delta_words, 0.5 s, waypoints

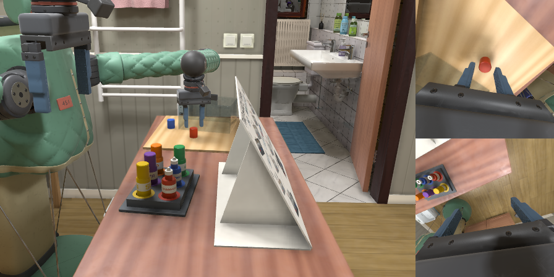R -220 135 574, 0 100 0, -19 0 -98, 110. L -45 394 1265, 0 100 0, -97 0 -24, 43. Camera 453, 0 34 94, 100 -1 0

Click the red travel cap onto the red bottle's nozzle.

R right 0 L right 1 down 32 tipaway 0
